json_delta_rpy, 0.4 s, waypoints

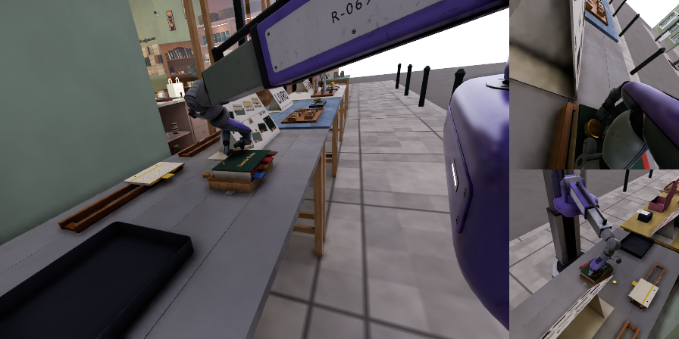R 668 -247 864, 0 0 -100, -17 -99 0, 15, tips 17 24 104, 17 71 105, 7 36 86, -8 31 78, -18 32 70. Base. Camera 176 306 1107, 57 -73 -39, -81 -57 -12

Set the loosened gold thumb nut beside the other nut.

{"arm": {"position": {"x": -0.4, "y": -0.1, "z": -2.0}, "rotation": {"roll": 0.0, "pitch": 0.2, "yaw": 0.9}, "grip": 0.05, "thumb": {"thumb_x": 1.0, "thumb_y": 7.1, "thumb_z": 0.0}, "index": {"index_x": 1.1, "index_y": -5.9, "index_z": 0.0}, "middle": {"middle_x": 0.0, "middle_y": 0.2, "middle_z": 0.2}, "ring": {"ring_x": 0.0, "ring_y": -0.2, "ring_z": -0.6}, "little": {"little_x": 0.3, "little_y": 0.3, "little_z": 0.7}}}
